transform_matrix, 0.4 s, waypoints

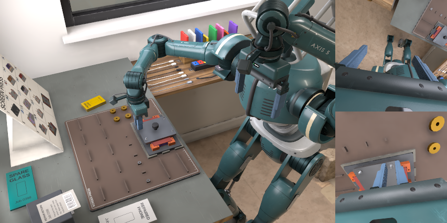R 437 -295 57, 0 0 -100, -17 -98 0, 20. L 347 177 436, 0 0 -100, 0 -100 0, 110. Base. Camera 879 600 936, -42 -65 -64, -83 55 -2
right matrix: 0.985 -0.173 -0.002 0.437 -0.173 -0.985 0.003 -0.295 -0.003 -0.002 -1.000 0.057; gripper: 0.020
left matrix: 1.000 0.001 0.000 0.347 0.001 -1.000 -0.001 0.177 0.000 0.001 -1.000 0.436; gripper: 0.110
base: 0.000 0.000 0.000

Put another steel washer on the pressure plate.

right matrix: 0.985 -0.173 -0.002 0.439 -0.173 -0.985 0.003 -0.288 -0.003 -0.003 -1.000 0.079
left matrix: 1.000 0.001 0.000 0.348 0.001 -1.000 -0.001 0.177 0.000 0.001 -1.000 0.436
